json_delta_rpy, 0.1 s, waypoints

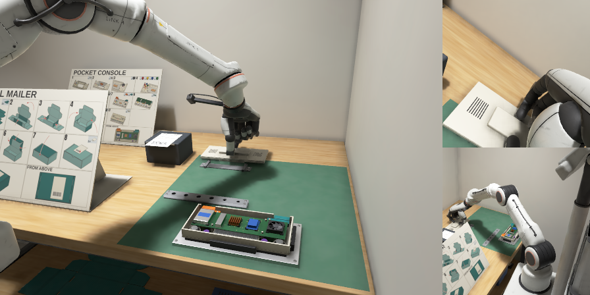R 747 -402 819, 2 0 -100, 100 -6 2, 17, tips 24 39 154, 24 94 157, 9 61 101, -14 57 90, -30 57 81. Base. Camera -175 -573 1199, 91 21 -36, 21 -98 -4

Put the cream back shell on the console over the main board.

{"arm": {"position": {"x": -0.4, "y": -0.4, "z": 0.8}, "rotation": {"roll": -0.1, "pitch": -0.6, "yaw": -0.5}, "grip": 0.01, "thumb": {"thumb_x": 1.0, "thumb_y": 10.9, "thumb_z": -4.0}, "index": {"index_x": 1.9, "index_y": -12.0, "index_z": -5.0}, "middle": {"middle_x": 0.0, "middle_y": 0.0, "middle_z": -5.0}, "ring": {"ring_x": 0.0, "ring_y": 0.0, "ring_z": -4.0}, "little": {"little_x": 0.9, "little_y": 0.5, "little_z": -3.0}}, "base": {"forward": 0.4, "left": 0.6, "turn_left": 0.0}}
